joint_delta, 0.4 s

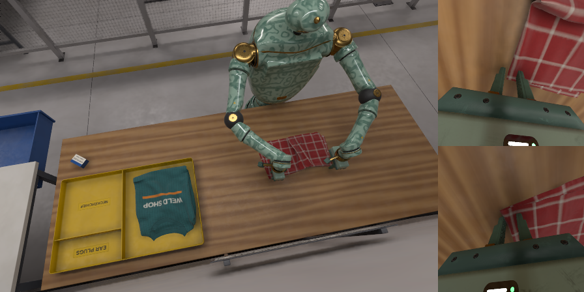R joints 77 24 -78 68 102 -101 -12, 586 -167 16, 1 1 -100, -100 8 -1, 24. L joints 80 22 -83 65 104 -99 -19, 587 153 14, 0 -1 -100, -100 5 0, 25. Torso joints 289. Base. Camera 882 -489 1137, -42 5 -91, 18 98 -3

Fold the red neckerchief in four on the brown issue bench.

R515512500528521477526500 L498500500499496504497499 B500500500
